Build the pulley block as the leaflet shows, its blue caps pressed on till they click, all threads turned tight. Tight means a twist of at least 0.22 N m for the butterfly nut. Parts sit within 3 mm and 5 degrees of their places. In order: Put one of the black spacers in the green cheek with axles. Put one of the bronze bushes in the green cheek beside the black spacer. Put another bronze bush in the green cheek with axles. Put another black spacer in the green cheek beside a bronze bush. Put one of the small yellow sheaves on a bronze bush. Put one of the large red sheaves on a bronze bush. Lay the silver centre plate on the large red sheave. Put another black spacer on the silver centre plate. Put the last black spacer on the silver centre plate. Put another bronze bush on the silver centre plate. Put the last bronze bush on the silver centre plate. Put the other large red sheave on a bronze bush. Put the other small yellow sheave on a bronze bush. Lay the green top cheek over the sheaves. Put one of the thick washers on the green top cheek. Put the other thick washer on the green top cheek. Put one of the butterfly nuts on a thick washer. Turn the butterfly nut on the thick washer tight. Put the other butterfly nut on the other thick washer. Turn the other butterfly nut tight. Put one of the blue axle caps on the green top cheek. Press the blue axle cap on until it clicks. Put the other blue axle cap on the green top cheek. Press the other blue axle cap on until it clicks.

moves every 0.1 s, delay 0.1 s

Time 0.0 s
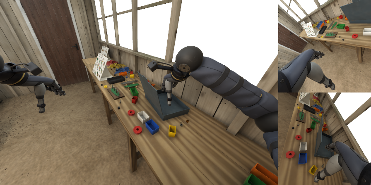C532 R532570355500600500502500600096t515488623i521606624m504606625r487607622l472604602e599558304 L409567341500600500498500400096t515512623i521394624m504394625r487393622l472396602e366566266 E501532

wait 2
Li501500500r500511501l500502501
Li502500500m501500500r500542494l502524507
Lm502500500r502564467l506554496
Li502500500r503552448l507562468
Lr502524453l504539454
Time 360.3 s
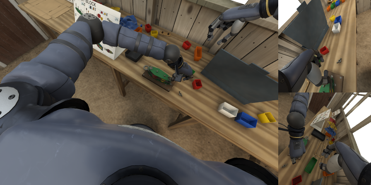C566 R580578347499600500429499571024t515527624i523566626m506566625r490540566l478539559e626552261 L559632326500600500400500494018t517476607i517430608m506457574r490460566l479461559e456565340 E520566

L518530482500507500500
R499500500 L512531488500505500500
L508530493500503499500
L504527497500502499500
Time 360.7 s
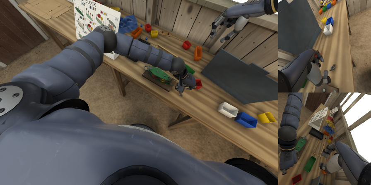C566 R581577347500600500432500573024t515527624i523566626m506566625r490540566l478539559e627551260 L566645319500600500400500504018t517476607i517430608m506457574r490460566l479461559e467572337 E520566

L501522499
L500513499
hold
hold
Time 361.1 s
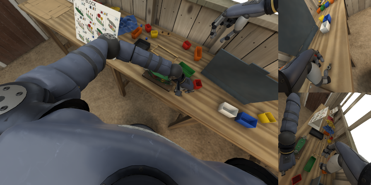C566 R581577347500600500432500573024t515527624i523566626m506566625r490540566l478539559e627551260 L567653318500600500400500506018t517476607i517430608m506457574r490460566l479461559e468578334 E520566

hold
hold
L499508500
L499516499e504505497
L499520499e505509495
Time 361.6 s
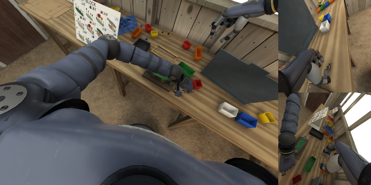C566 R581577347500600500432500573024t515527624i523566626m506566625r490540566l478539559e627551260 L567656318500600500400500506018t517476607i517430608m506457574r490460566l479461559e469580334 E520566

L500517500e503509495
L500511500
hold
hold
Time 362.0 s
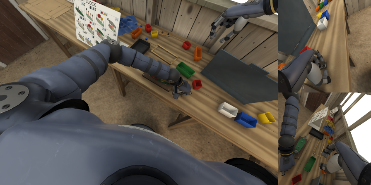C566 R581577347500600500432500573024t515527624i523566626m506566625r490540566l478539559e627551261 L567661318500600500400500506018t517476606i517430607m506457574r490460566l479461559e470582332 E520566

hold
Li499500501
hold
Lt499500500
hold
Lt500496500i500504501
Lt501495500
Li501505500
Li501505500
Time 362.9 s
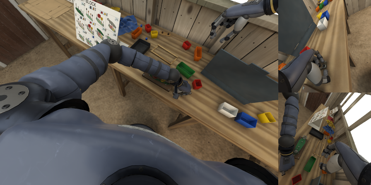C566 R581577347500600500432500573024t515527624i523566626m506566625r490540566l478539559e627551260 L567661318501600500400501506013t517473606i517433608m506457574r490460566l479461559e470582332 E520566

Lt500498500i500505500
Li500504500
Lt500497500i500504500
Lt500497500i500504500
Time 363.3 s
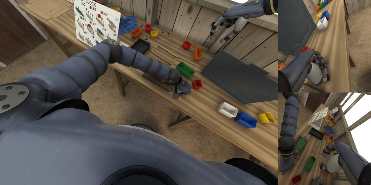C566 R581577347500600500432500573024t515527624i523566626m506566625r490540566l478539559e627551261 L567661318501600500400501506008t517470606i518439607m506457574r490460566l479461559e470582332 E520566

Lt500496500i500504501
Lt500500499i500501500
Lt501498498i501502498m500500498r500500498l500500498
Li501503498m500500497r500500497
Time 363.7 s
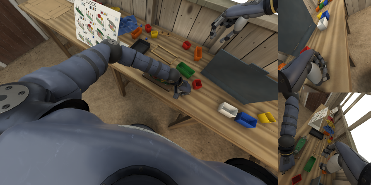C566 R581577347500600500432500573024t515527624i523566626m506566625r490540566l478539559e627551261 L567661318501600500400501506005t517468607i518441608m506457574r490460566l479461559e470582332 E520566

Lt501496499m500500497l501500497
L499498500m500500497r500500497
L499496500m500500497r500500497l501499498
L500494500i500504499m500500497l500500498
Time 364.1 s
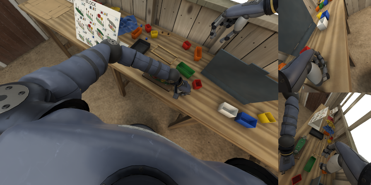C566 R581577347500600500432500573024t515527624i523566626m506566625r490540566l478539559e627551260 L567661318500600500400500506004t518467606i519441607m506457571r490460563l479461557e470582332 E520566

L501492500m500500497r500500497l500500498
L500489500m500500497l500500498
L500486500
L499477502500497501500m500499498r500499498l500499499
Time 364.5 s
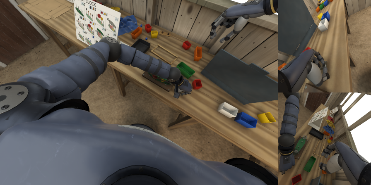C566 R581577347500600500432500573024t515527624i523566626m506566625r490540566l478539559e627551260 L567658318500600500400500506004t518467606i518441608m507457567r490460560l479461554e469581333 E520566

L497467505500494501500
L495461510500490500500
L493461514500485500500e487482509
L491464516500482500500t499497499r500499499l500499499e488483508
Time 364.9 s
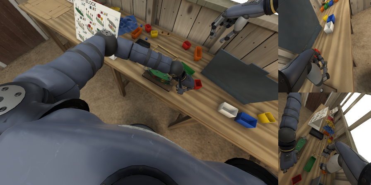C566 R581577347500600500432500573024t515527624i523566626m506566625r490540566l478539559e627551260 L565645320500600500400500497004t518467606i518441608m507456565r490459558l478460553e466575336 E520566

R500499500 L491466517500482500500
L489468517500482500500
L487469518500481500500
L483469519500481500500
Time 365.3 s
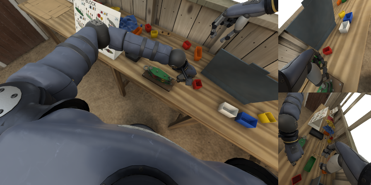C566 R581576347500600500432500573024t515527624i523566626m506566625r490540566l478539559e627551260 L561630327500600500404500470004t517467606i518441608m507456565r490458557l478459552e460568339 E520566

L479470519500482501500
L472471520500482501500
L466473520500481500500e473482504
L464479520500481500500
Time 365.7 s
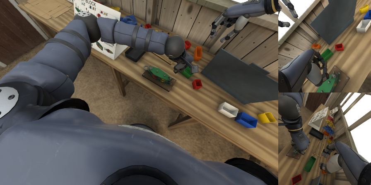C566 R581576347500600500432500573024t515527624i523566626m506566625r490540566l478539559e627551261 L550615337500600500419500442004t517467606i518441608m507456565r490458557l478459552e449561341 E520566

L465486518500482501500
L470494516500482501500
L476500514500482501500
L480505513500482501500
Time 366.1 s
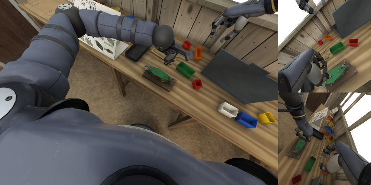C566 R581576347500600500432500573024t515527624i523566626m506566625r490540566l478539559e627551261 L538610344500600500435500424004t517467606i518441608m507456565r490458557l478459552e442559341 E520566

L483507512500481500500
L485510511500481500500
L486511510500481501500e503506499
L488513510500482501500e503504500
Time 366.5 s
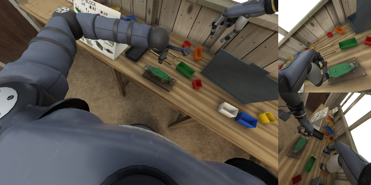C566 R581576347500600500432500573024t515527624i523566626m506566625r490540566l478539559e627551261 L530613349501600500459500409004t517467606i518441608m507456565r490458557l478459552e439561341 E520566

L489514510501482500500
L489515509501481500500
L490515509500481500500
L490515509500482501500
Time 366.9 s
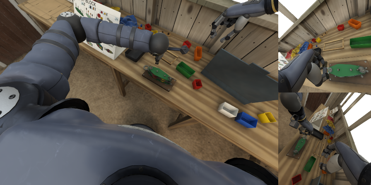C566 R581576347500600500432500573024t515527624i523566626m506566625r490540566l478539559e627551260 L525619353500600500485500401004t517467606i518441608m507456565r490458557l478459552e440565340 E520566

L490516509500482501500
L490519509500482500500
L490523508500483500500e505512497
L493525506500488500500e505511497
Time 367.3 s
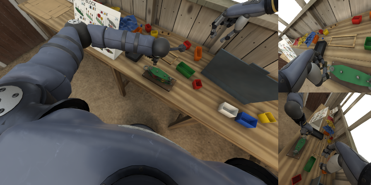C566 R581576347500600500432500573024t515527624i523566626m506566625r490540566l478539559e627551261 L520626357500600500513500401004t517467606i518441608m507456565r490458557l478459552e443570340 E520566

L497524503500494500500
L499515501
hold
Lt501498499i501505498
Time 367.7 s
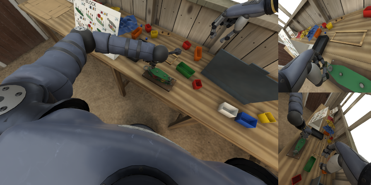C566 R581577347500600500432500573024t515527624i523566626m506566625r490540566l478539559e627551260 L519636359500600500524500403004t517467606i518441608m507456565r490458557l478459552e445575338 E520566

hold
hold
L500507500
L500513500
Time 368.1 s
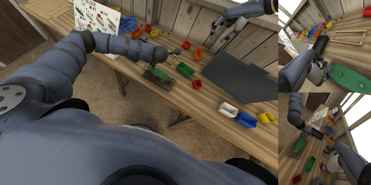C566 R581577347500600500432500573024t515527624i523566626m506566625r490540566l478539559e627551260 L519636359500600500524500403004t518467607i518441608m507456565r490458557l478459552e445575338 E520566

L500515499
L500512499
L500510500
L500508500
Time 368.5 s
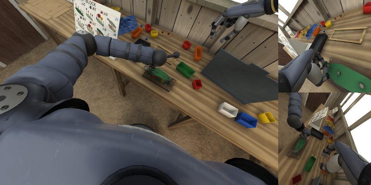C566 R581577347500600500432500573024t515527624i523566626m506566625r490540566l478539559e627551260 L518641359500600500524500403004t518467607i518441608m507456565r490458557l478459552e445578337 E520566

L500505499
hold
L500501500
hold
hold
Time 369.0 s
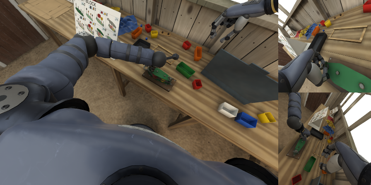C566 R581577347500600500432500573024t515527624i523566626m506566625r490540566l478539559e627551261 L519644359500600500524500403004t518468607i518441608m507456565r490458557l478459552e445579337 E520566

L500500500t500499499i500502499
L500499500t500500501i500501500
L500494500t500502500i500499500
L500488500500499500500t500503501i500497500
L500484500t500504499i500496499e501491503
L500484500500498500500t499508500i499490500m500501503r500500502l500500502e501491503
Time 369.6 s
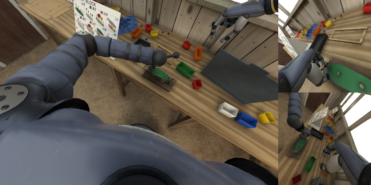C566 R581577347500600500432500573024t515527624i523566626m506566625r490540566l478539559e627551260 L519640359500600500525500403008t518470607i518439608m507456565r490458557l478459552e445578337 E520566

L500489500t499511500i498487500m500501506r500501504e501494502
Lt499508500m500500506l501503504
Lt499504499m500500506l500501503
Lr500500502l500500503
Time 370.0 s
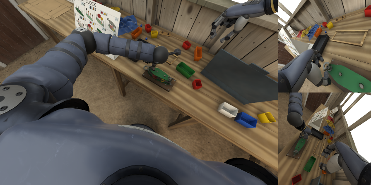C566 R581577347500600500432500573024t515527624i523566626m506566625r490540566l478539559e627551260 L519637359500600500526500404024t517481607i516426608m507456571r490459561l479460555e445575338 E520566

Lr500500502l500500503
Lm500500501l500500502
Lr500500502
Lr500500502l501500501
hold
Lt501502504i500497505m499500504
Lt501509513i501487514m499496522
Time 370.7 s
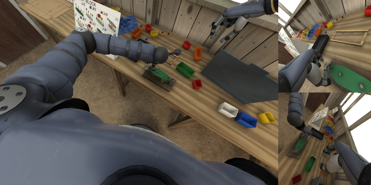C566 R581577347500600500432500573024t515527624i523566626m506566625r490540566l478539559e627551260 L519637359500600500526500404025t516481606i516426608m506457574r490459565l479460559e445575338 E520566

Lt502520517i503476516m498473543r500500501
Lt500527512i505475510m500448545r500501501
Lt499522504i505486503m500444528
Lt498512500i505494500m502464508
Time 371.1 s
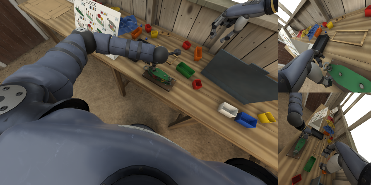C566 R581577347500600500432500573024t515527624i523566626m506566625r490540566l478539559e627551260 L519637359500600500526500404067t518500623i519401625m504434617r490459566l479460559e445575338 E520566

Lt498505499i503497499m501482500
Li502498500
hold
hold
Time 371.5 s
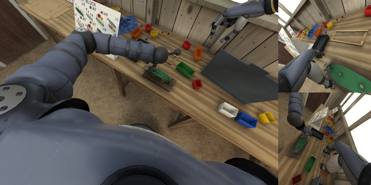C566 R581577347500600500432500573024t515527624i523566626m506566625r490540566l478539559e627551260 L519637359500600500526500404096t515512623i523395624m506395625r490460566l479460559e445575338 E520566

hold
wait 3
L504502508t500489502i500509501m500507500
L507503515i500514501m500512500
L503504515i500513500m500512500
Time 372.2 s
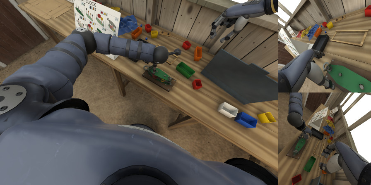C566 R581577347500600500432500573024t515527624i523566626m506566625r490540566l478539559e627551261 L519637360500600500526500404096t515510623i524397625m506395625r490460566l479460559e446575338 E520566

L497504510t500494500i500504500m500505500
L495504506501500500500t500496500i500502500m500505500
L495503503t500496500
L492502501t500495500i500504500
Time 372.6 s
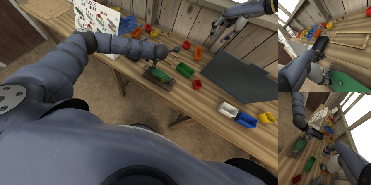C566 R581577347500600500432500573024t515527624i523566626m506566625r490540566l478539559e627551260 L519639365500600500526500403077t515499624i524408625m506406625r490460566l479460559e446576338 E520566

L489501500t500483500i499509500m500508499r500499498l500500498
L489501502t500495500i500502500m500503500r499500500l500501500
L489500504t500502500i500497500m500499500r500500501
L491499508t500505500r500500501
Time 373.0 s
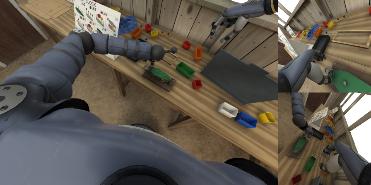C566 R581577347500600500432500573024t515527624i523566626m506566625r490540566l478539559e627551261 L515640365500600500526500403064t515493625i523415625m506414625r490460565l479461558e442576338 E520566

L492500510l500500501
L495500511e497496501
L497500512e500495502
L501499512t498494500
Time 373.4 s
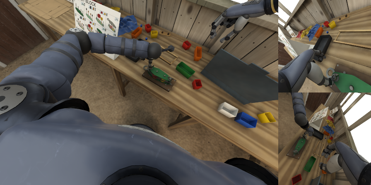C566 R581577347500600500432500573024t515527624i523566626m506566625r490540566l478539559e627551261 L513640368500600500526500403077t516502624i524410625m506410625r490460566l479461560e440575338 E520566

L504499511t499492500
L507499509t501492500
L510499507t503492501
L512499504
